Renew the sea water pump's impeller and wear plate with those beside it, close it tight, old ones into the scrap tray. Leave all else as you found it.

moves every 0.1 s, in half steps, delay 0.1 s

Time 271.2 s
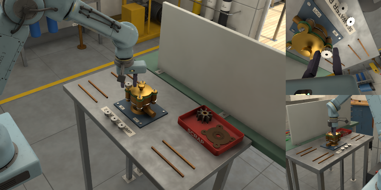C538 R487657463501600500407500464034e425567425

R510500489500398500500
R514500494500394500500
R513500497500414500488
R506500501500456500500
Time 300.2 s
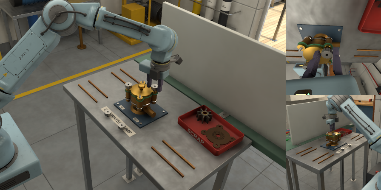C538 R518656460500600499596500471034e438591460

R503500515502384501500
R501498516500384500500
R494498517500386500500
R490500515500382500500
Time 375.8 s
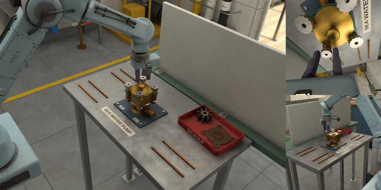C538 R501656473500600500421500439030e433575439

R511500496500428500500
R503500499500472500500
hold
hold
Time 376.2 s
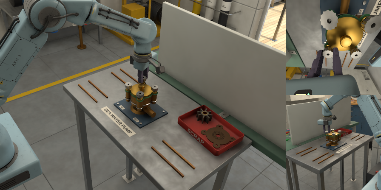C538 R502656472500600500445500416025e435576437

R498500499500500500490
hold
hold
R496500503500546500500
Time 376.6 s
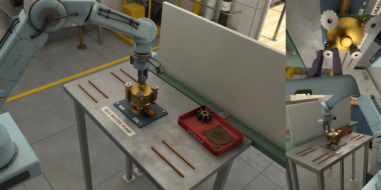C538 R502656472500600500445500416025e435576437

R492500507500590500500
R493500510500606500500
R495500511500606500500
R498500513500606500500
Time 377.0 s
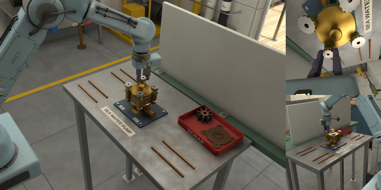C538 R501656474500600499403500476025e432576442

R501502512500610500500
R503502513500610500500
R505502512500612500500e488510541
R506502510500612500500e490514542
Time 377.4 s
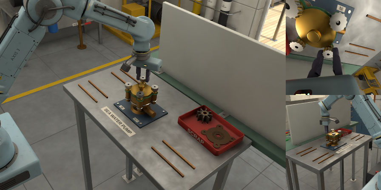C538 R501656477500600500417500556025e429577450

R509502509500614500500
R511502505500614500500
R512502504500618500500
R513502500500616500500
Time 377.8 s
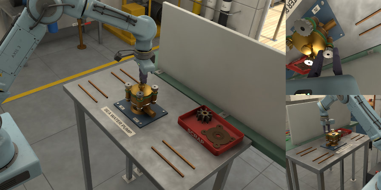C538 R503656478500600500491500600025e428581458

R513502497500616500500
R512502495500618500500
R511502492500616500500e495526540
R507502490500616500500
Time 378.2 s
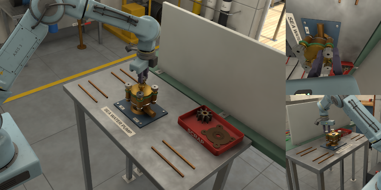C538 R506656477500600500572500569025e427586466

R505502489498616499500
R502502487498618499500
R500502487500616500500
R497502487500618500500
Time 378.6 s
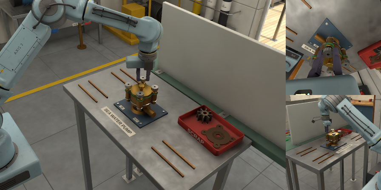C538 R507656475500600500599500488025e426592473

R495502488500618500500e492538543
R492502489500618500500e491542545
R489502490500614500500e491542540
R490502493500594500500
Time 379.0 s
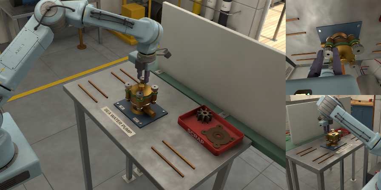C538 R505656472500600500553500415025e424600482

R495502497500550500500
R498502499500512500510
R500502500500500500509
hold
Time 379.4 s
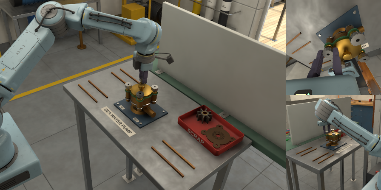C538 R505656472500600500533500406034e424603484

hold
R502500501500476500500
R509500500500430500500
R514500503500396500500
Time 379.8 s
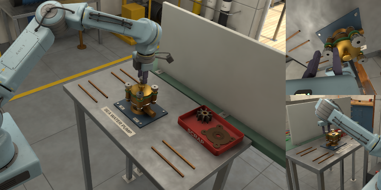C538 R506657472500600500555500416034e425600482

R513500509500384500500
R509498513500384500500
R503498515500384500500
R501500516500384500500
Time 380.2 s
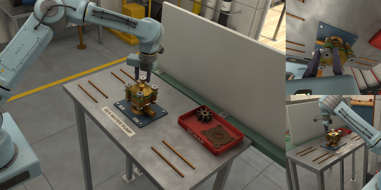C538 R508656474500600500600500490034e427592473

R498500517500384500500e506478471
R495500515500384500500
R491500513500384500500
R488498510500386500500
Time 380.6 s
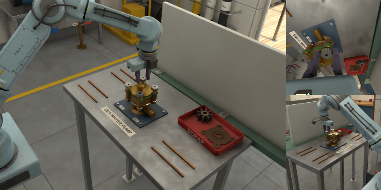C538 R507657478500600500570500571034e428587466

R486500506499384502500
R485500503499384502500
R484500501500384500500
R483500498500384500500
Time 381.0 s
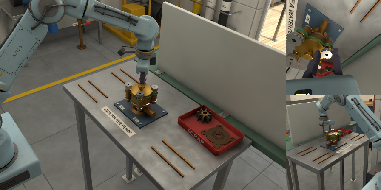C538 R503657479500600500488500599034e428581457

R485500495500384500500
R487498491500386500500e500482469
R488498487500388500500e500484469
R490500488500390500500e504486466
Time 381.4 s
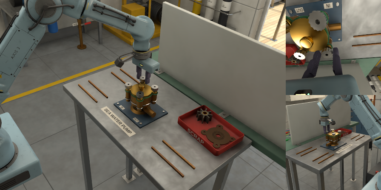C538 R500656477500600499416500554034e429577450

R497502485500392500500e508490466
R498500486502392501500
R501500485502394501500
R505500485500396500496
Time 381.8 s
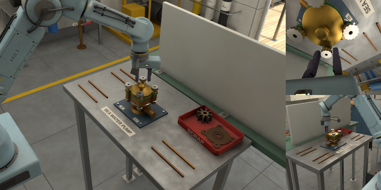C538 R500657474500600500403500475034e431575442

R510498489500394500500
R513498493500396500485
R509500496500426500500
R503502499500470500500
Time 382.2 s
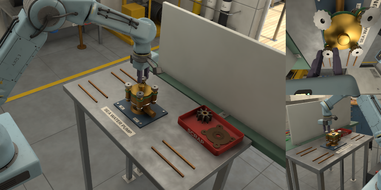C538 R502656472500600500443500418026e435576437

R500502500500494500500
hold
R498502499500500500490
hold
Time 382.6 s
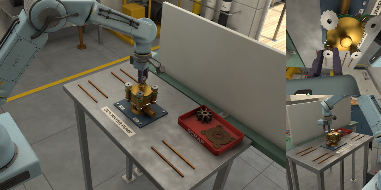C538 R502656472500600500445500416025e435576436

hold
R495502504500546500500
R492502507500592500500
R493502510500606500500
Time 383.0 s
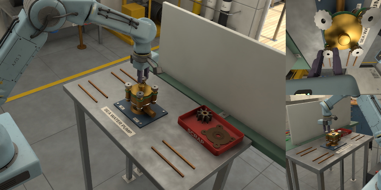C538 R501656473500600500420500439025e433576439

R495502511500606500500
R498502513500608500500e485504537
R500502513500610500500e486506540
R503502513500612500500e488508537
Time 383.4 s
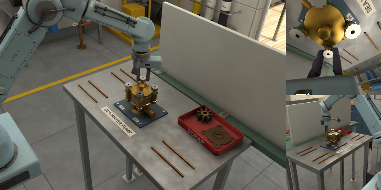C538 R501656475500600500402500518025e430576446

R505502512500610500500e491512536
R506502510500612500500
R509502509500614500500
R511502505500616500500
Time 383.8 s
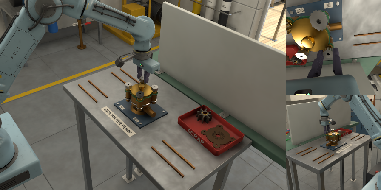C538 R502656477500600500448500586025e428579454

R512504504500618500500
R513504500500618500500
R513504497500618500500
R512504495500616500500e495526540
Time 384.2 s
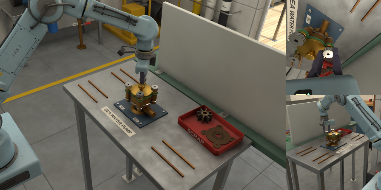C538 R505656478500600500535500594025e428583461

R511504492500618500500
R507504490500616500500
R505504489500614500500
R502504487500618500500
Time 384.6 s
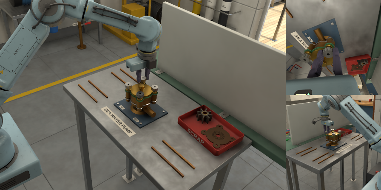C538 R507656476500600500595500532025e427589469

R500504487500618500500
R497504487500618500500e492536543
R495504488500618500500e491538545
R492504489500616500500e492540543
